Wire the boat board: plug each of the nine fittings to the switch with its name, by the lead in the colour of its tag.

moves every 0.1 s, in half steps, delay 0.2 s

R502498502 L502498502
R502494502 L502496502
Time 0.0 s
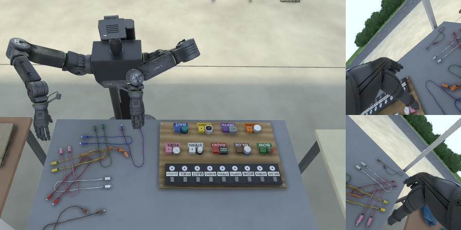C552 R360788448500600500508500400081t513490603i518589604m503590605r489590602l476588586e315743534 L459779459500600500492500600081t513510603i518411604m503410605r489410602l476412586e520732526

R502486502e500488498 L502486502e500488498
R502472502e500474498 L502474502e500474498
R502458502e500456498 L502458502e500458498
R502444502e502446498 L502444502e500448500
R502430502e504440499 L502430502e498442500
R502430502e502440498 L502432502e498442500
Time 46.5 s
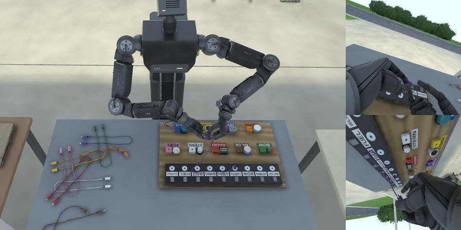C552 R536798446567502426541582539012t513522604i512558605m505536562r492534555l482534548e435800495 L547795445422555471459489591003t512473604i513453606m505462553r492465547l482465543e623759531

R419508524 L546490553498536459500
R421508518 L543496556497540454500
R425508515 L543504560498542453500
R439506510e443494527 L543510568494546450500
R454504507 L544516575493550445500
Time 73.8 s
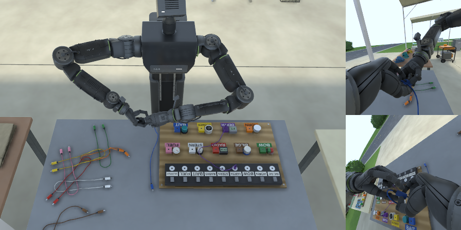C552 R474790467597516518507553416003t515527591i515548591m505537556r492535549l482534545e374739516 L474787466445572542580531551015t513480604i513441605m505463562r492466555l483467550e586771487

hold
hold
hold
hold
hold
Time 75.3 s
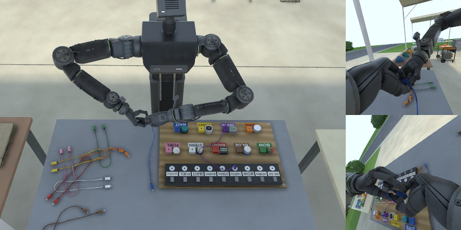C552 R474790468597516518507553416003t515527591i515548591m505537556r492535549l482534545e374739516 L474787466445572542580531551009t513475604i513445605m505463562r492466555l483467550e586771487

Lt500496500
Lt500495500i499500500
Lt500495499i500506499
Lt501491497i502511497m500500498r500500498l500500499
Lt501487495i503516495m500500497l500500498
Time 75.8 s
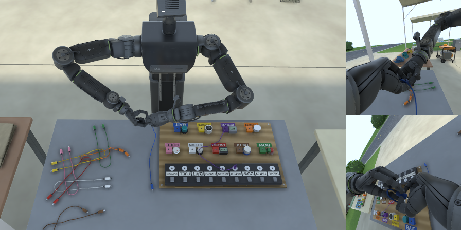C552 R474791468597516518507553416003t515527591i515548591m505537556r492535549l482534545e374739516 L474787466445572542580531551003t513471605i513449606m505463562r492466555l483467550e586771487

Lr500500497
Lm500500497l500500498
Rt500504498i501497499 Lm500500497r500500498l500500498
Lr500500498
hold
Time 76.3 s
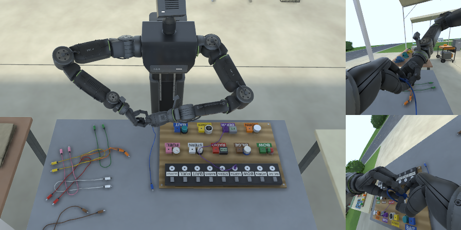C552 R474791468597516518507553416003t515527591i515548591m505537556r492535549l482534545e374739516 L474787466445572542580531551001t513470604i514450606m505463559r492466552l482467548e586771487

Lm500500497r500500498l501499498
hold
Lr500500498
Lm500500498r500499498l500500498 B502494505
B506482513
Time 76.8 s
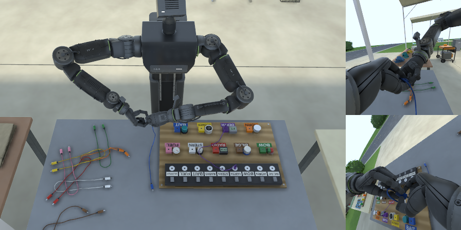C552 R474791468597516518507553416003t515527591i516548591m505537556r492535549l482534545e374739516 L474787466445572542580531551001t513470604i514450606m505463555r492467550l483466545e586771487

B511470522
B514460529
Lm500499499r499499499l500499500 B517451535
B520445539
B521444541
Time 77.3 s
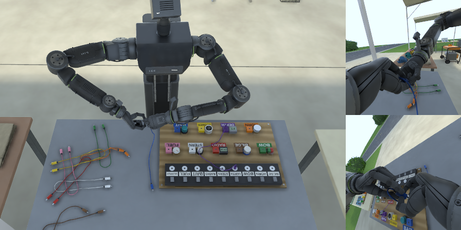C552 R470790462596516524512553416003t515527591i516548591m505537556r492535549l482534545e366739505 L470787461442572538576532556001t513470604i514450606m506463553r492466548l482466543e579771488

B521445541
B519448539
B517454534
B513463527
B509474519
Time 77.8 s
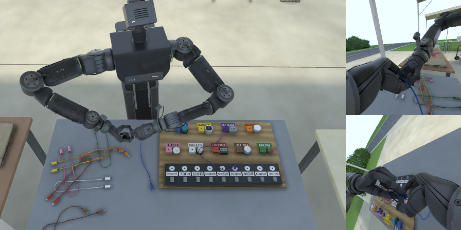C552 R456791445591516538525553419003t515527591i516548591m505537556r492535549l482534545e348739472 L456787444437572529567531567001t513470604i514450606m506462552r491465547l482465543e561771488

B505486511
hold
hold
hold
hold
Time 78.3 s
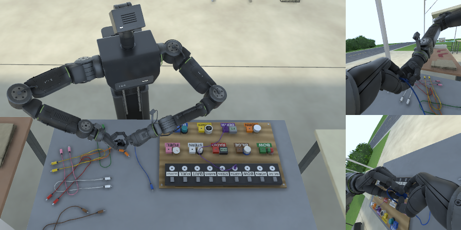C552 R451791438589516544530553421003t515527591i516548591m505537556r492535549l482534545e343738458 L452787437436572525563531571001t513470604i514450606m506462552r491465547l482465543e554771488

hold
hold
hold
hold
hold
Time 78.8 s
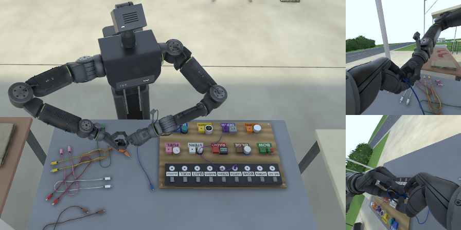C552 R452791438589516544530553421003t515527591i516548591m505537556r492535549l482534545e343739459 L452787437436572525563531571001t513470604i514450606m506462552r491465547l482465543e554771488

hold
hold
hold
hold
hold
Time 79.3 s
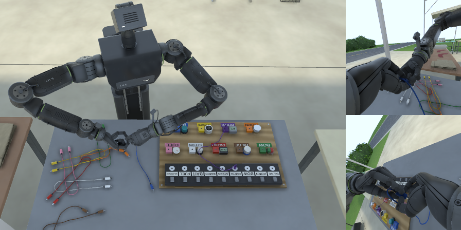C552 R452790439589516544530553421003t515527591i516548591m505537556r492535549l482534545e342739459 L452787437436572525563531571001t513470604i514450606m506462552r491465547l482465543e554771488

hold
hold
hold
Rt501502499i500498499
Rt500501500i500499500
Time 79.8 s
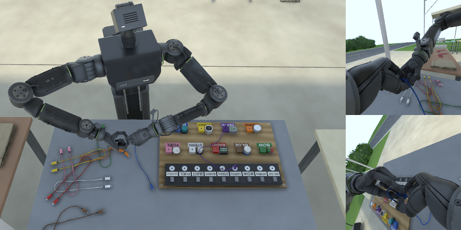C552 R452791439589516544530553421003t515527591i516548591m505537556r492535549l482534545e342739459 L452787437436572525563531571001t513470604i514450606m506462552r491465547l482465543e554771488

Rt500499500i500501500
Rt500498500i500502500
Rt500498500i500503500
Rt500497500i500503500
Rt499495500i499507500m500499502r500500502l500500501
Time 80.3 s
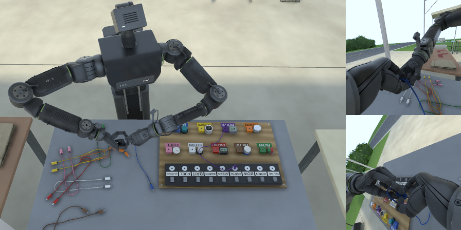C552 R452791439589516544530553421005t515526591i516550592m505537556r492535549l482534545e342739459 L452787437436572525563531571001t513470604i514450606m506462552r491465547l482465543e554771488

Rt500497500m500499504r500499504l501499502
Rm500500505l501498503
Rm500500504r500499504
R498498502m500500503r500500502l500500501 L502496502
R490496498t499500500r500500502l500500501 L506492501
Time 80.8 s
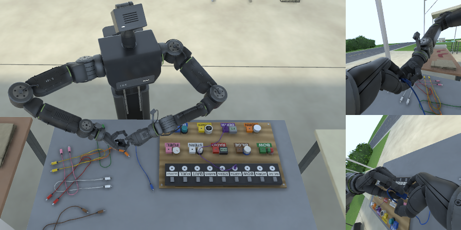C552 R452790439589516544530553421013t515521591i515557592m505537559r492534553l482533547e342739459 L452787437436572525563531571001t512470604i514450606m506462552r491465547l482465543e554771488

R479496494i499500500 L517482497
R464496488l500500501 L531466496500500498500
R448498485 L557448502498504489500
R435498480 L586428520494508472500
R424500480l500501501 L612418542485516456500
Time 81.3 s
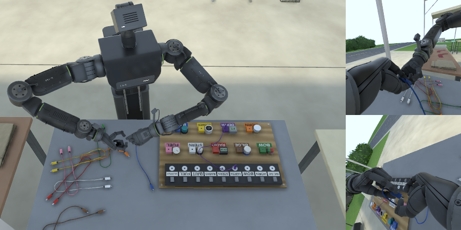C552 R449790437589516544530553421013t514521591i514557592m505537562r492534555l482532549e341739461 L454785437436572525563531571001t512470604i514450606m506462552r491465547l482465543e555770488

R420502481 L629422566475524442500e567398551
R420504483 L639442586466534438500
R427506487 L640472601458546436500
R440508492 L630512603455554443500
R456510495 L610558590457560452500
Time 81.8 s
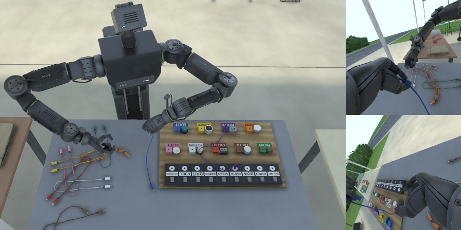C552 R436790433589516543530553420013t514521591i514557592m505537562r492534555l482533550e333743473 L473773443457587523575521563001t512470604i514450606m506462552r491465547l482465543e566755496

R470508496 L579588572465554464500
L547594547478540477500
L522580529489524485500e508520528
L507556516495512493500
L500534508
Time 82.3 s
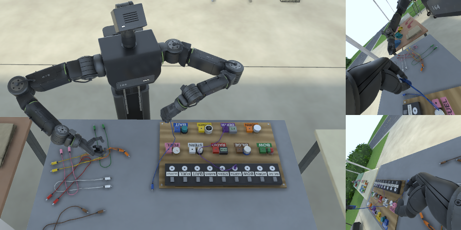C552 R426792431589516544530553421013t514521591i514557592m505537562r492534555l482533550e330756483 L496782460494600503596505528001t512470604i514450606m506462552r491465547l482465543e574754513

R499498504
hold
hold
hold
R504500501496498499500
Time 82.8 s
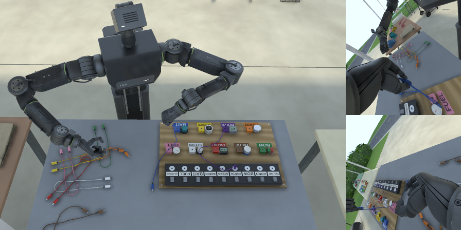C552 R426792431589516544530553421013t514521591i514557592m505537562r492534555l482533550e330756484 L497790462497600501597502522001t512470604i514450606m506462552r491465547l482465543e575756514

R508504500490496500500e502500490
R513510499482494500500e505506487
R517512497476492499500e506524491
R519512498476492499500e510536492
R521514496474490499500e511548494
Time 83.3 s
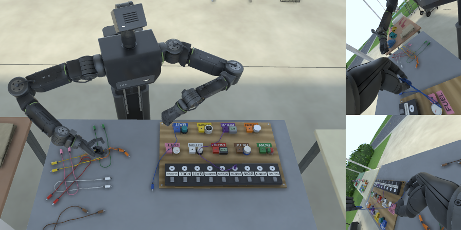C552 R427793430588518545532548418013t514521591i514557592m505537562r492534555l482533550e330756482 L497790462498600501597502523001t512470604i514450606m506462552r491465547l482465543e575756514

R533526489460482498500
R549540482444472496500
R567554473429460495500
R580564468425452497500
R589570464422446500500
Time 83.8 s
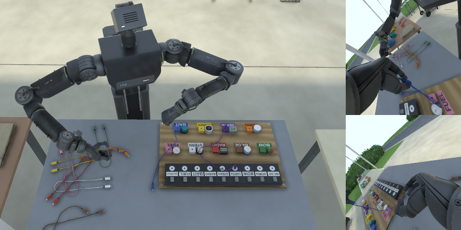C552 R432799428583528548542525413013t514521591i514557592m505537562r492534555l482533550e334769481 L497790462498600501597502523001t512470604i514450606m506462552r491465547l482465543e575756514

R594576462426440503500
R598578463429436510500
R598580463430434514500
R596582461432436522500
R594586461433438529500
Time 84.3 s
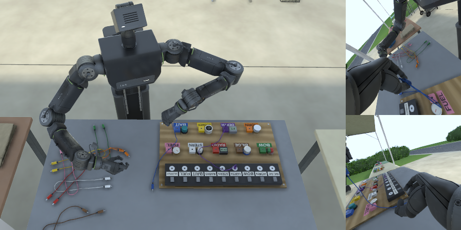C552 R447813421565552556570488430013t514521591i514557592m505537562r492534555l482533550e356795470 L497790462498600501597502523001t512470604i514450606m506462552r491465547l482465543e575756514

R592588462433440535500
R587588463432446541500
R578586467434452543500
R567580471436462544500
R552568478445472538500
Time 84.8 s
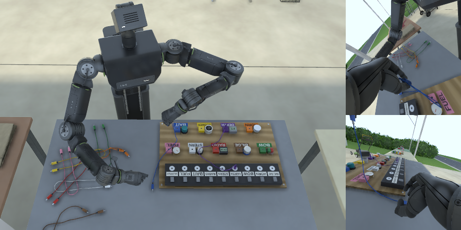C552 R467833412526587543596482478013t514521591i514557592m505537562r492534555l482533550e382797454 L497790462498600501597502523001t512470604i514450606m506462552r491465547l482465543e575756514

R534554483457482528500
R519538490472490517500
R509524494
hold
R500504500498500502500
